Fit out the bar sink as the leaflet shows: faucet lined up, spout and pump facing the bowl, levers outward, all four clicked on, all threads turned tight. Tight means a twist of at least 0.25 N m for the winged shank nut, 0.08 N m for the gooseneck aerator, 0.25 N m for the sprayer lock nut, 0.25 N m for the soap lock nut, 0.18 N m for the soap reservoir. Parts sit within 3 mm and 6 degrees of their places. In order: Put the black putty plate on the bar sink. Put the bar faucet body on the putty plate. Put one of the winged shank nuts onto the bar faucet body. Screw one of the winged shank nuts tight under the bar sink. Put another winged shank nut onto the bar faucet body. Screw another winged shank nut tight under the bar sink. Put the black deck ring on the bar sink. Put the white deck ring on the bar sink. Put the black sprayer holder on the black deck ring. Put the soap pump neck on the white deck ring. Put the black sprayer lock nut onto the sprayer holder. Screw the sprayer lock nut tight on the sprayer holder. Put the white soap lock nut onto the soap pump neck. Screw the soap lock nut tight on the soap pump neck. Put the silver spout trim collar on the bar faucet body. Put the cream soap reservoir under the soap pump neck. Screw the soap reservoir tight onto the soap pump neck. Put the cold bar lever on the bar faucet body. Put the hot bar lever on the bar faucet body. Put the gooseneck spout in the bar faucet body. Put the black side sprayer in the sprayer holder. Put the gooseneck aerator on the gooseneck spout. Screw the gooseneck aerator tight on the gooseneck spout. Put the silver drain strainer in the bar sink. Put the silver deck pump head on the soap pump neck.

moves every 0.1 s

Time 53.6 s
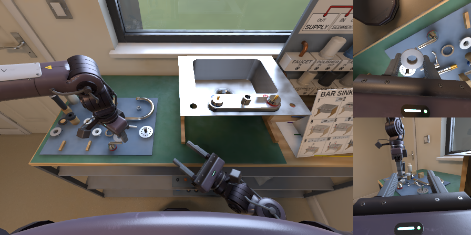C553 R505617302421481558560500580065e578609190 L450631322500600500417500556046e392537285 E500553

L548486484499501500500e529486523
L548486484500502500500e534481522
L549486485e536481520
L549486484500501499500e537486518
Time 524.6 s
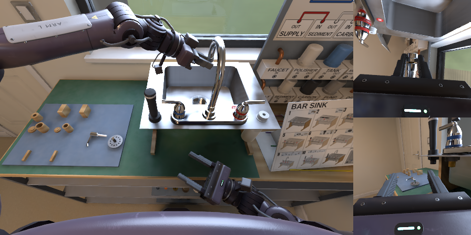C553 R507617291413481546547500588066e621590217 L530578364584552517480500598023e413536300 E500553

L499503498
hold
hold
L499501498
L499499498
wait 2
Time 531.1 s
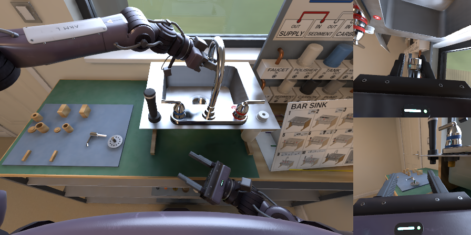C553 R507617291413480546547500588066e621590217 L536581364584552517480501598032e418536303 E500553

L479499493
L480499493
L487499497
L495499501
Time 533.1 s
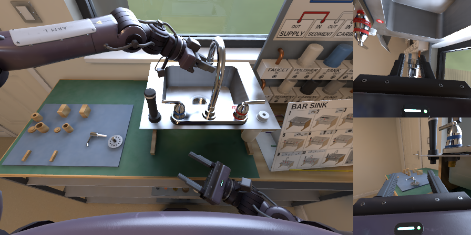C553 R507617291413481546547500588066e621590217 L532581363584552517480501598032e414536301 E500553

L487499499
L495499505
L506500507
L516500505
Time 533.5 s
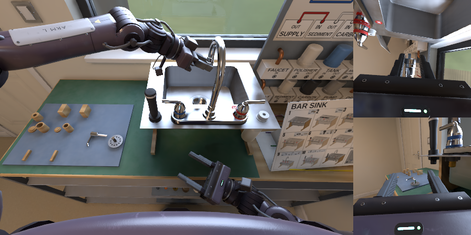C553 R507617291413481546547500588066e621590218 L531581365584552516480501598032e414537301 E500553

L520499504
L518499503
L511499500
L502499496
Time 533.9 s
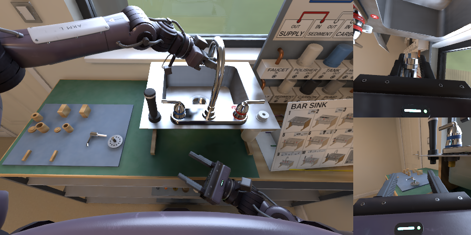C553 R507617291413481546547500588066e621590217 L537581366584552517480501598031e420537304 E500553

L491499494
L482498494
L478499494
L480499494
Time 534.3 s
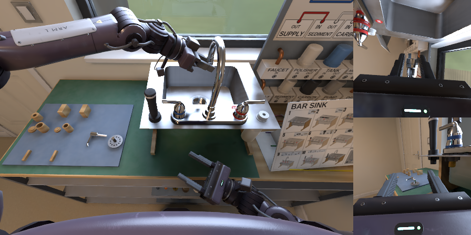C553 R507617291413481546547500588066e621590217 L530581364584552517480500598031e415537301 E500553

L489499496
L497500498
L500500499
hold
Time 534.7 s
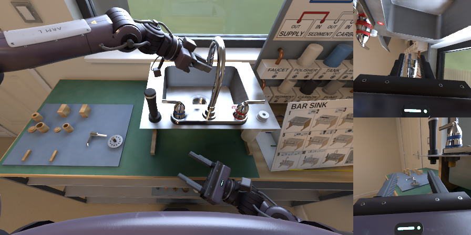C553 R507617291413481546547500588066e621590217 L529581364584552517480501598031e412537300 E500553

hold
hold
L499498499500504500500
L500496499500509500500
L502495499500514500500
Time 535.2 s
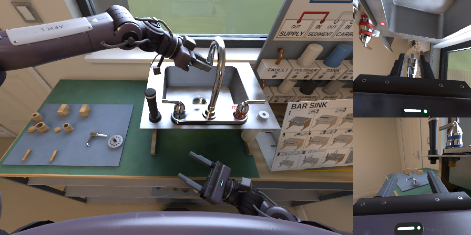C553 R507617291413481546547500588066e621590217 L529580364585552511486501599031e414537301 E500553

L503494499500516500500
L502494499500514500500
L500496499500512500500
L499498498500513500500
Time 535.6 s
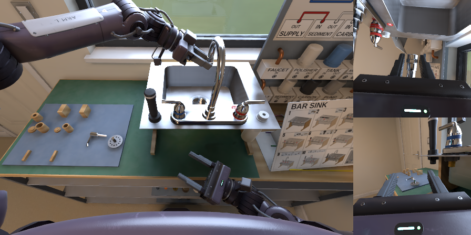C553 R507617291413481546547500588066e621590217 L530578364585552494506501600031e421535304 E500553

L499498498501514500500
L499499499501514500500
L499499499500515500500
L500500498500515500500
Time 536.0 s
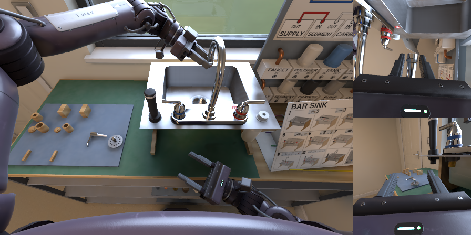C553 R507617291413481546547500588066e621590217 L530578364581552474530501595031e432534306 E500553

L500500498500514500500
L499499498500508500500
hold
hold
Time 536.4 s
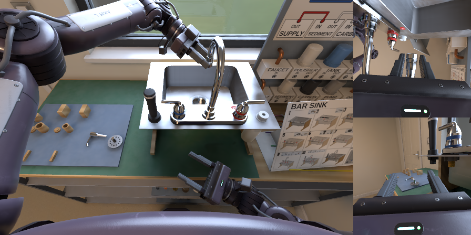C553 R507617291413480546547500588066e621590217 L530578363577552463543501590031e440535307 E500553

L498499498500500500497
hold
hold
L499500499500500500497
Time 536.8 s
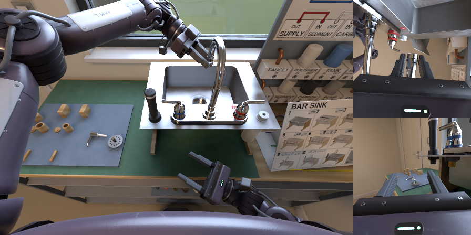C553 R507617291413481546547500588066e621590217 L530578363577552463543501590028e440535308 E500553

L498499499500500500497
L498499498
L498499498500500500497
hold
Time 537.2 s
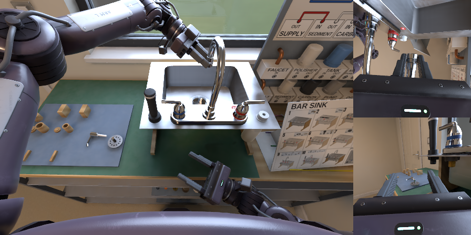C553 R507617291413481546547500588066e621590217 L530578363577553463543501590024e440535307 E500553

L499499498500499500497
L499499499500493499497
L499499499500486499497
L499500499500483500497
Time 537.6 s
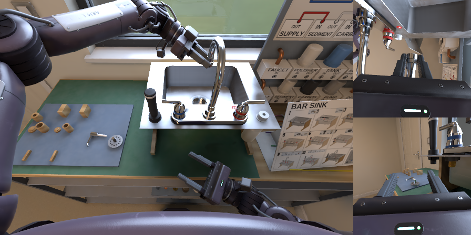C553 R507617291413481546547500588066e621590217 L530578364582552475529501596024e434535307 E500553

L498500499500483500497
L498499499500483500497
L499499498500484501497
L499499498500484500497
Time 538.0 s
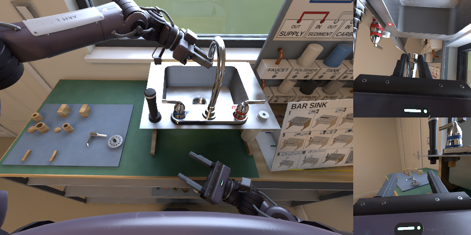C553 R507617291413481546547500588066e621590217 L530578364585553497503500600024e421535304 E500553

L499499498500483500500
L499499498500484500497
L499499498499484500497
L499499498499484500497e491497495
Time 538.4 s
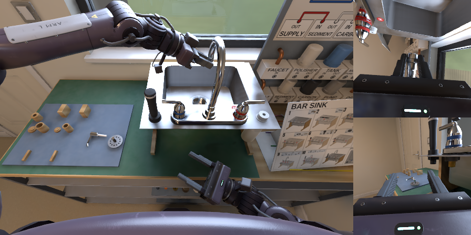C553 R507617291413481546547500588066e621590217 L530578364583552519477501597024e414536301 E500553

L499500498500484500500
L499500498500484500497
L499500498500484500500
L499500498499484500497
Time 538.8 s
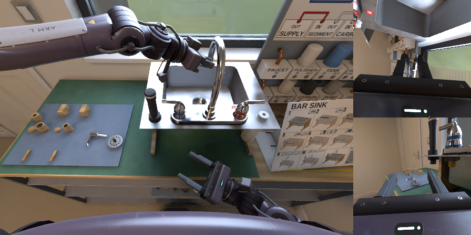C553 R507617291413481546547500588066e621590217 L530578364575552540453500588024e411535299 E500553

L498499498499485500507
L498499498500491500500
hold
hold
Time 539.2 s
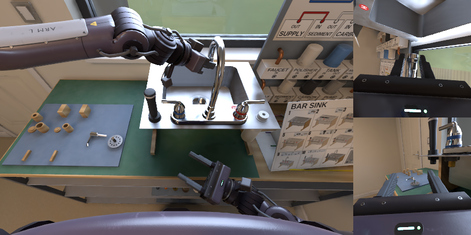C553 R507617291413481546547500588066e621590217 L529578364570552548443500582031e412534299 E500553

L499500499500501500500
L500500499500507500500
L500500499499514500500
L499499499500517500500
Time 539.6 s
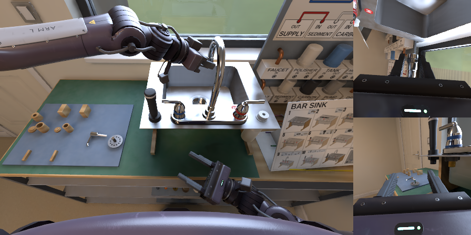C553 R507617291413481546547500588066e621590217 L530578364576553538455501589031e411535299 E500553

L499499498500517500500
L499499498500517500500
L499499498500517500500
L499499499500517500500
